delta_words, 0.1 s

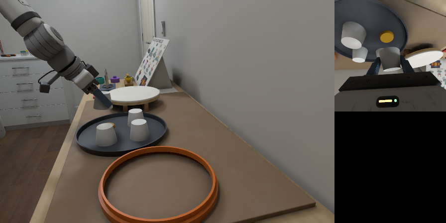R -205 205 643, 45 81 38, -57 -7 82, 55. Camera 316, -1 36 93, 100 3 0

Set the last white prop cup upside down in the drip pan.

R right 2 down 17 near 1 tipaway 3 cw 4 tipright 3 close 2
